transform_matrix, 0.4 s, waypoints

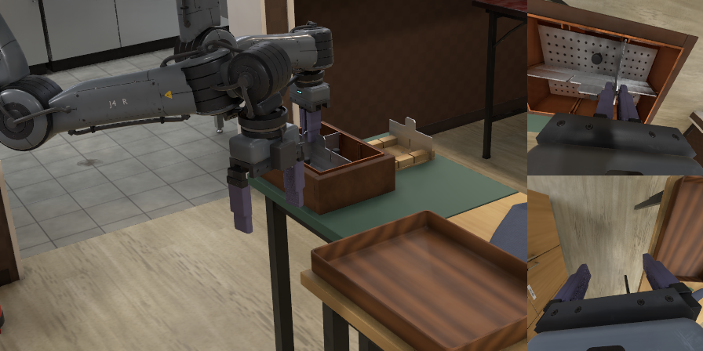R 464 3 260, 0 0 -100, 0 100 0, 94. L 38 549 101, 0 0 -100, -97 25 0, 13. Base. Camera 1261 -749 807, -67 62 -41, 70 71 -6
right matrix: -1.000 0.000 0.000 0.464 0.000 1.000 0.000 0.003 0.000 0.000 -1.000 0.260; gripper: 0.094
left matrix: -0.251 -0.968 -0.001 0.038 -0.968 0.251 0.001 0.549 0.000 0.001 -1.000 0.101; gripper: 0.013
base: 0.000 0.000 0.000

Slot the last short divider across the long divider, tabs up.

left matrix: -0.347 -0.938 -0.001 0.045 -0.938 0.347 0.001 0.565 -0.001 0.001 -1.000 0.130; gripper: 0.028
